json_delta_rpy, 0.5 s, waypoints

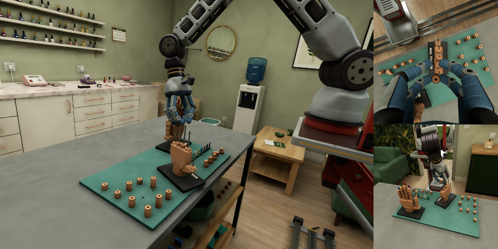R 629 294 218, -33 11 -94, 33 94 0, 13, tips 18 -15 147, 18 15 147, -18 15 147, -18 -15 147. Camera 269 859 412, 49 -82 -30, -84 -53 9

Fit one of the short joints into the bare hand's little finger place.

{"arm": {"position": {"x": 2.1, "y": 9.7, "z": -31.1}, "grip": 0.10, "index": {"index_x": 0.0, "index_y": -0.5, "index_z": -0.1}, "middle": {"middle_x": 0.0, "middle_y": -6.0, "middle_z": -2.0}, "ring": {"ring_x": 0.0, "ring_y": 5.9, "ring_z": -1.9}}}
